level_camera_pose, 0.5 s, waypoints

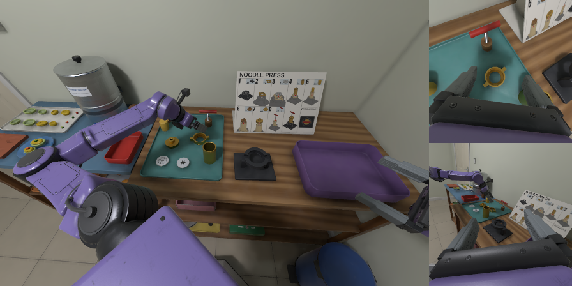R 353 318 180, -69 7 73, 66 -35 66, 94. L -82 478 548, 43 77 47, 73 0 -68, 94. Base. Camera 611, 0 74 67, 100 0 0
R588580295431507573566465566094 L479620387543577547573500432094 B500500500

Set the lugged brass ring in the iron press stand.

L482644393
